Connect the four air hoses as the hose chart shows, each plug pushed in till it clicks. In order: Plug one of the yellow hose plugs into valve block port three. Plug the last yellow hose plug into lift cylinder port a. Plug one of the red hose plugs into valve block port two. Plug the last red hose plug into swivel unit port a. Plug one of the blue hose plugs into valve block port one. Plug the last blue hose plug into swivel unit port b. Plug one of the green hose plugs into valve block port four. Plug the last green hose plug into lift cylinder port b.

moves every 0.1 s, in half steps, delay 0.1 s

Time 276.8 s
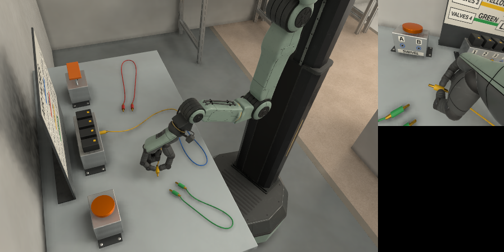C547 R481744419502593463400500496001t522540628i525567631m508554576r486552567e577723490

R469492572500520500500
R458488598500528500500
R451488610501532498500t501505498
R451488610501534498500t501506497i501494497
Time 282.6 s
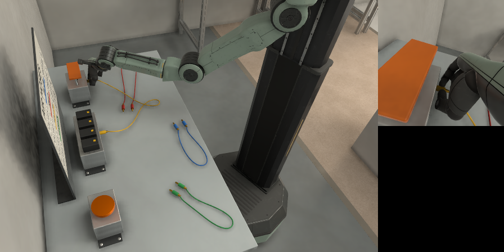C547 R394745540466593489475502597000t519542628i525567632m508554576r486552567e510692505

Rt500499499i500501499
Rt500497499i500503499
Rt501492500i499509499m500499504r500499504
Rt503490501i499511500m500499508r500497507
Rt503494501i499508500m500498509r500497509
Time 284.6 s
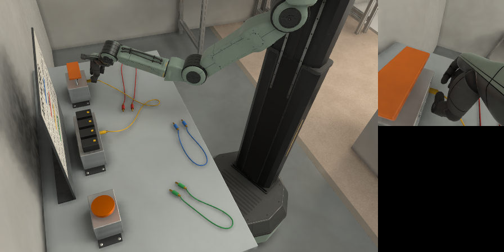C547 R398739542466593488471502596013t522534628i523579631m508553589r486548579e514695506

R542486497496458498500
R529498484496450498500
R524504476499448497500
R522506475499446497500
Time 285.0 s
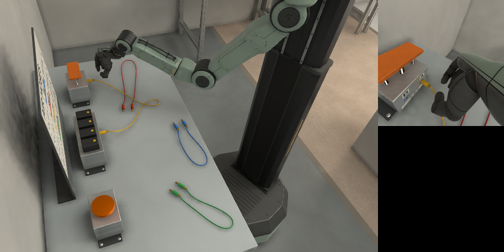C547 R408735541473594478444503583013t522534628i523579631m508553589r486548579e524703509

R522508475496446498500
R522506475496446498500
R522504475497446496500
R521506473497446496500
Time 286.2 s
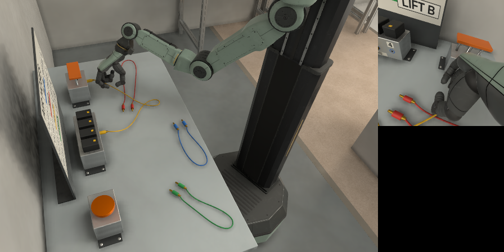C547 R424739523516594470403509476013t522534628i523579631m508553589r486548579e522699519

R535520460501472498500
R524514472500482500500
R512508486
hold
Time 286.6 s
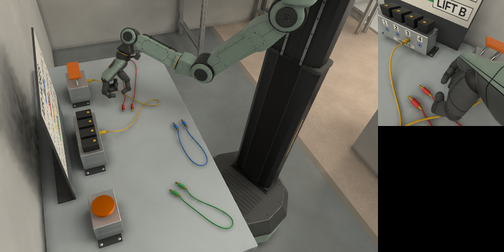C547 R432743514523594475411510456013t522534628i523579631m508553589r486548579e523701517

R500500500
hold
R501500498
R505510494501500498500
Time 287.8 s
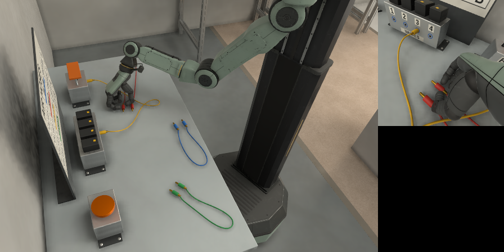C547 R436755509524594475412511454008t522537629i524575631m508553589r486548579e528704513

Ri500495500
Rt500501500
Rt499502500i500495500
Rt500498500i500500501
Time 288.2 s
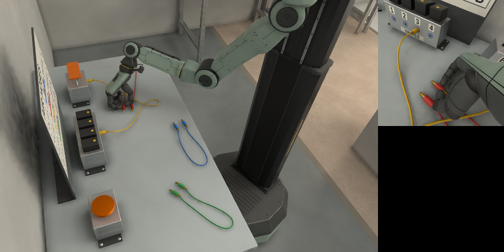C547 R436755509524594475412511454003t522539629i524570630m508553589r486548579e528705513

Rt500502498i500497498m500500499r500500499
Rt501507496i501494496m500499496r500500496
Rt502510495i502491495
Rm500500496r500500496
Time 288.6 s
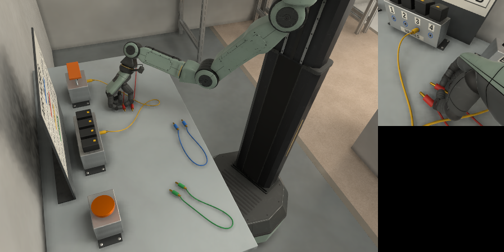C547 R436755509524594475412511454000t522541627i525568629m508552587r486548577e528705513

Rt501506499i501494498m500500496r500500497
R500496500t500503500i500497499m500500496r500500497
R500492500i500497499m500500496r500501497
R499486502m500500496r500501497
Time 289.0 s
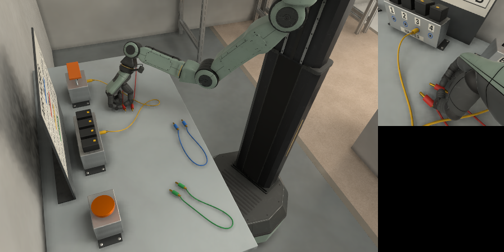C547 R436755509524594475412511454000t522541628i525568630m508552582r486548573e528705513

R498478504t501504499i501495498m500500496r500501497
R498464504
R497454505m500501497r500501497
R497460505
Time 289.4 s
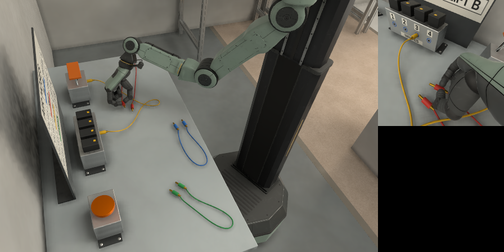C547 R435749509524594475412511454000t522541628i525567630m508552578r486550570e527704513

R498472504
R500486500t501505499m500501499r500502499
hold
hold
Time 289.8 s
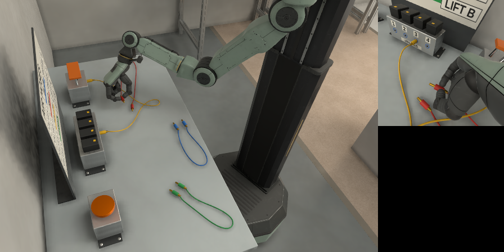C547 R435743510524594475412511454001t522541628i525567630m508554576r486551567e526703514

hold
R504496493500510500500
R507494483500522500500
R514492469501534503500t502505498
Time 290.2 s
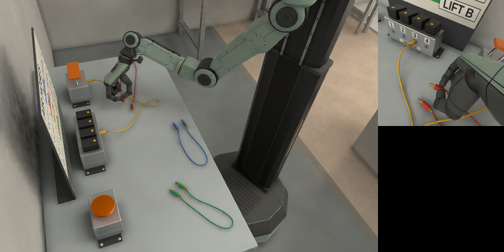C547 R435743509523594474409511459001t522541629i525567631m508554575r486552567e527704514

R518488457501544503500t502506497i501493497
R521486452501550503500t502508497i501492496
R519486451501552503500t502509496i502491495
R517492450499552502500t502510496i502491495
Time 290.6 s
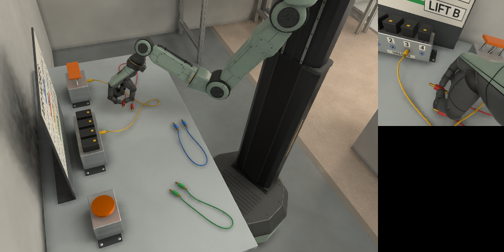C547 R439740500511594469401509493000t523541628i525567631m508554575r486552567e539712506

R515496449501552503500t502511495i502489494
R514500448501552503500
R512504447501552503500
R512506447502552501500t502511495
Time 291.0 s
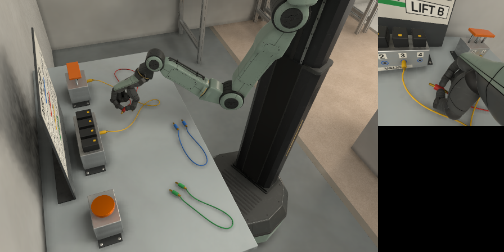C547 R442739489496594467406507533000t523542628i525567631m508554575r486552567e552718497

R510506447504552502500
R511508445504552502500
R511506445502552501500
R511506445502552501500
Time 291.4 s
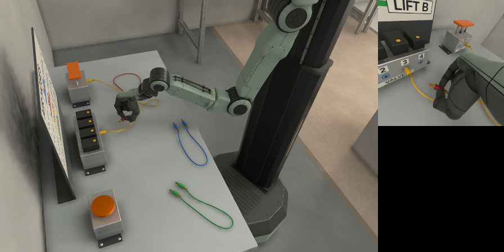C547 R444741477482595474426505567000t523542629i525567631m508554575r486552567e558720490

R507506443502552501500
R501510437503548499500
R494514434503540499500
R482514436501528498500
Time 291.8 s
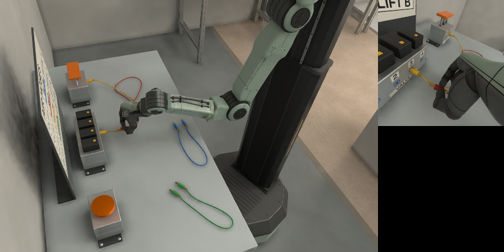C547 R445743464473595484456502590000t523541629i525567631m508554575r486552567e553718482

R473514443501516498500
R474508464501508498500
R480502483
R489500494
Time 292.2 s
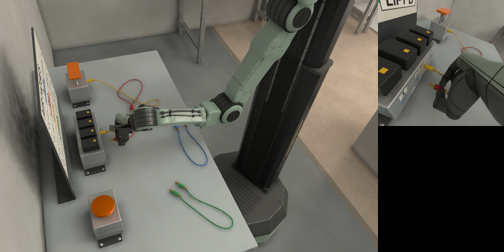C547 R440745454471595489468501595000t523541629i525567631m508554575r486552567e544713473

Rt502508497i502491495
Rt501505498i501494496
R500500500
R498500499
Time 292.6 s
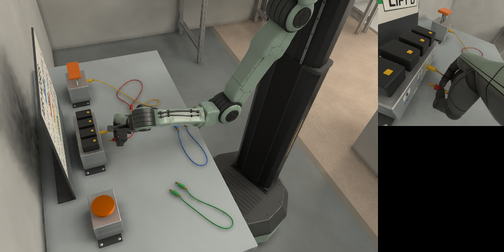C547 R439745454472595488467502594000t523541629i525567631m508554575r486552567e543712472

R490500497
R483500493
R478500491
R476500490
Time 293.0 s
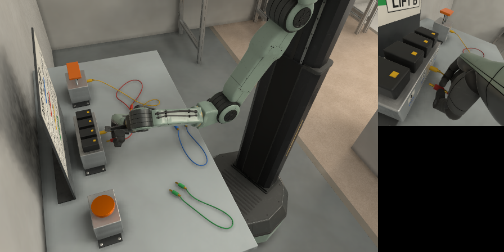C547 R436745453472595488467502594000t523541629i525567631m508554575r486552567e541711471

R480500492
R485500494
R488498496
R492498498
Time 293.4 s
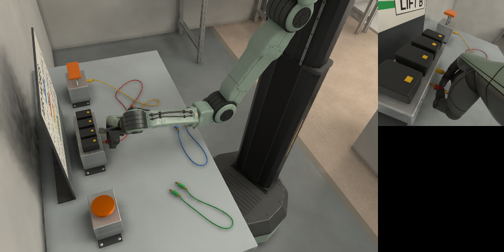C547 R432745451472595488467502594000t523541629i525567631m508554575r486552567e537709469

Ri501493496
R496500498t502507498i502492496
Rt502508497i502491495
Rt502509496i502490494
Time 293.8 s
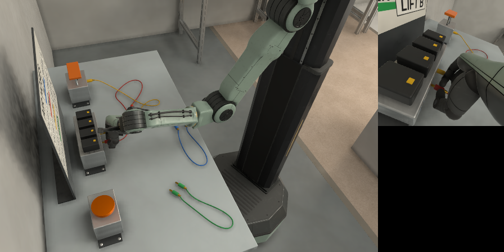C547 R432745451472595488467502594000t522541629i525567631m508554575r486552567e536708469

Rt502512495i502487492m500500501r500499501
R494500499500508500500t503518491i504482488
R491500500500514500500t503520490i504480487
R486500497500510500500t504521489i505480486
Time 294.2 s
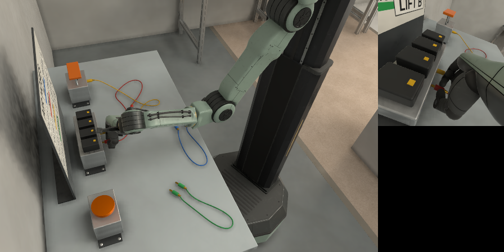C547 R431745451471595489471502596000t522541629i524567631m508554576r486551568e536708469

R482502495500506500500
R478498495r500501499
R474498493
R475500491
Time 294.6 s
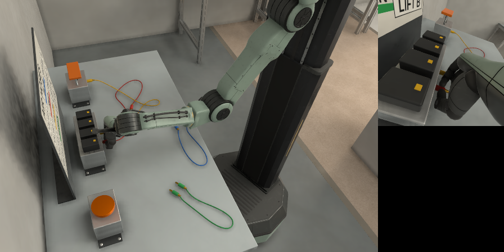C547 R429745450471595490474502597000t520542629i524567631m508554576r486552568e533706467

R479500493
R479500493
hold
hold
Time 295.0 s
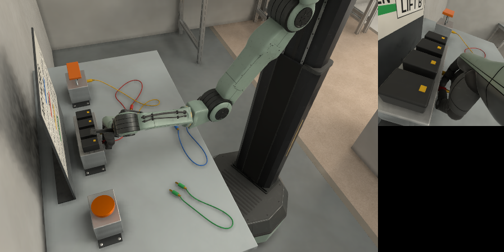C547 R428745450471595490474502597000t518543628i524567631m508554576r486552567e531704466

hold
R494500499
R503500504t505515493i503484491
R503500504t502505498i501494497
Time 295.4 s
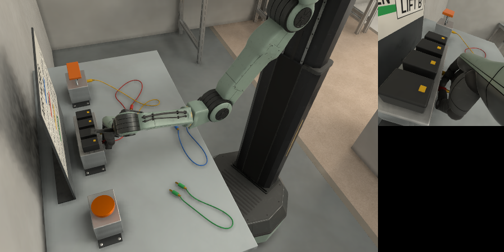C547 R428745450470595490474502597000t518542628i524567632m508554576r486552567e532705467

Rt499500500i499500500
R502500501t499499499i499501500
Ri499502500
Rt500499499
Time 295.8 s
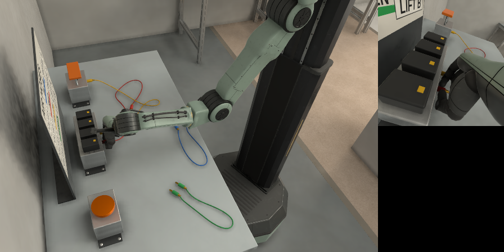C547 R428745450470595490474502597001t518541628i524568632m508554576r486552567e532705467

Rt499497500i499504500
Rt501492501i499509499m500499504r500498503
Rt503490501i499511499m500499507r500497507
Rt503494501i499508499m500500507r500497508
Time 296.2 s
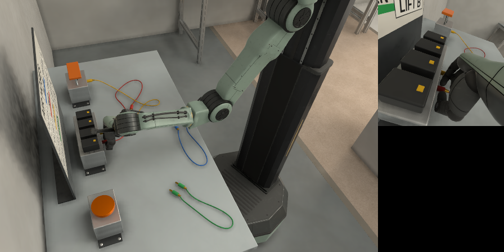C547 R429745450471595490474502597008t518536628i524573631m508554578r486551569e532705467

Rt503499500i499506500m500500507r500498508
R498500504t501502500i499505500m500499506r500499506
Rt501502500i499505501m500499505r500500504
R496500503
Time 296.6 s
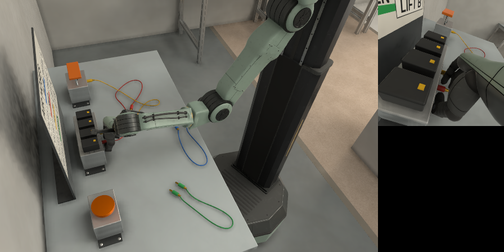C547 R429745450471595490474502597012t522533628i524577629m508553587r486548578e532705467

Ri499506502
R496502503
Ri499505502
hold
Ri499505502
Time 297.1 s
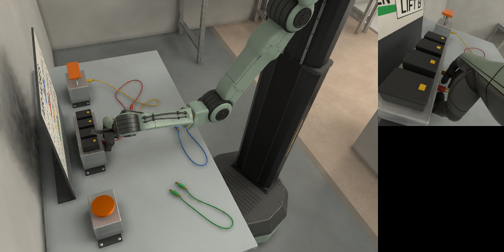C547 R429745450470595491475501597012t522534629i523578630m508552589r486549579e532705466

Ri499505502
R495500504
R498494504i499505502
R503486506
R517472511498496499500
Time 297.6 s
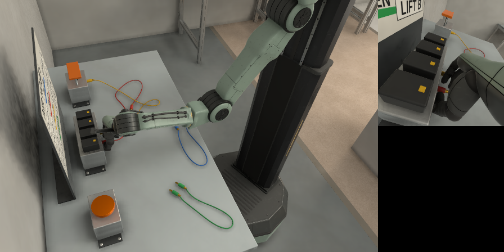C547 R428744450470595491475501597014t522534629i523582631m508552589r486549579e532705466

R531458514498490499500i500498500
R544458523500480500500i500496499
R547468539500470500500i501496499
R534486556499462502500
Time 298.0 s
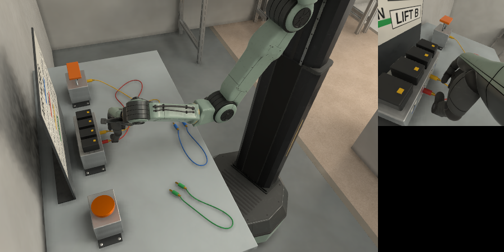C547 R436736454472595487464502593014t522534629i523580631m508552589r486549579e538709470

R518500568499454502500i500499499
R510506575499450502500
R507508576498450504500
R505508577498450504500
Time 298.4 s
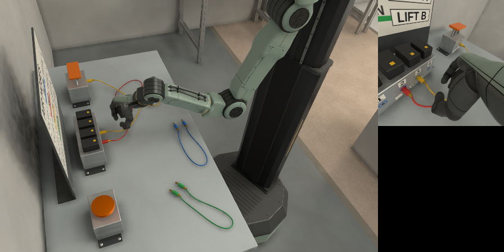C547 R440736469478595477433502575012t522534629i523579630m508552589r486549579e550717483

R506508575498450504500
R506510575498450504500
R506510575498452504500
R506508575496452503500
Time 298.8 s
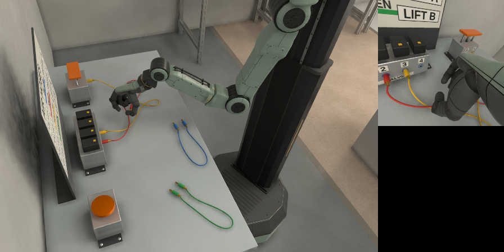C547 R441738485486594468410502544012t522534629i523579630m508552589r486549579e557720493

R506510575496450503500
R503510576498450504500
R504512574497454501500
R506516573497462501500
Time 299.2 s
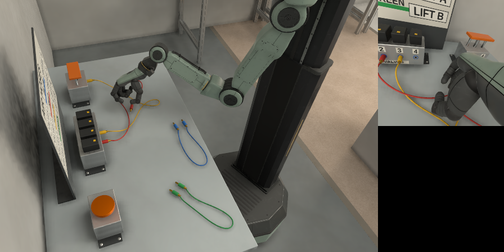C547 R443740502498593463400500507013t522534629i523579630m508552589r486549579e553718502

R506520571499468502500
R505518555500478500500
R504514536500488500500
R501508516500494500500
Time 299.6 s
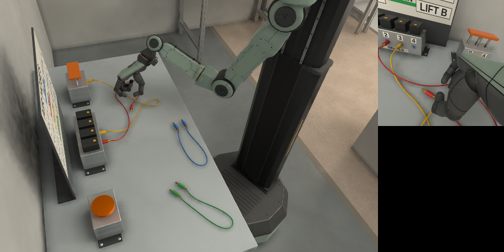C547 R444744515505592462401500486013t522534629i523579630m508552589r486549579e546715511

hold
hold
hold
R504510493503508499500
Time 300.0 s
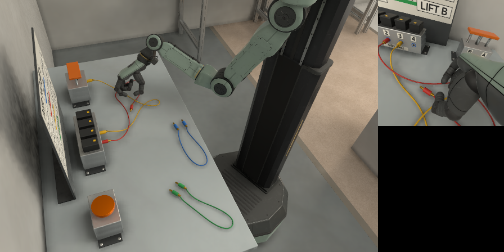C547 R444744517506592462401500484013t522534629i523579630m508552589r486549579e545714512

R505520482504516500500
R507530474504524500500
R507536470504528500500
R506536476504520500500
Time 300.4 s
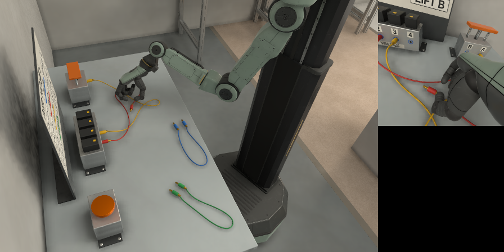C547 R445750513501593464400501498013t522534629i523579630m508552589r486549579e551717508

R502530488t500501500i500498500
R500522496502502501500t500504500i500495500
R499514497
R501506498t500504500i500495500
